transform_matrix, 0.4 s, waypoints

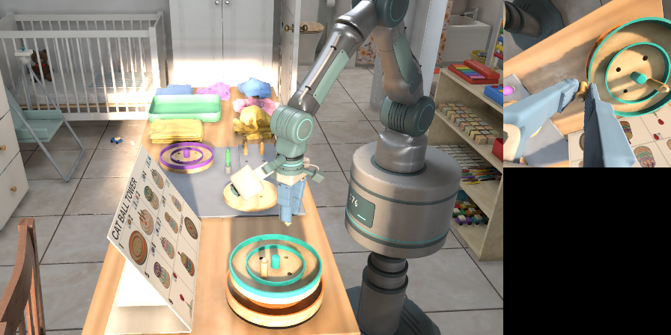R 518 186 155, 0 -1 -100, 86 51 -1, 16. Base. Camera 977 1077 823, -33 -82 -47, -93 37 1
matrix: -0.510 0.860 -0.002 0.518 0.860 0.510 -0.011 0.186 -0.009 -0.007 -1.000 0.155; gripper: 0.016
base: 0.000 0.000 0.000

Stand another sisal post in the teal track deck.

matrix: -0.510 0.860 -0.002 0.561 0.860 0.510 -0.007 0.283 -0.005 -0.005 -1.000 0.156; gripper: 0.012
